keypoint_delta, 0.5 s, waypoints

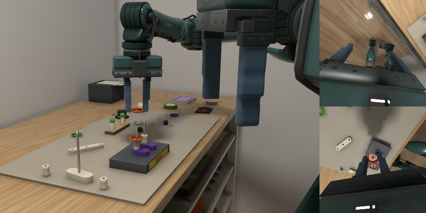R -54 192 795, -1 100 0, 97 1 23, 30. L 74 80 367, 0 100 0, -14 0 99, 110. Base. Camera 1165, 0 24 97, 100 0 0

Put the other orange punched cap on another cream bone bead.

R515498481508500501495500499 L500500500
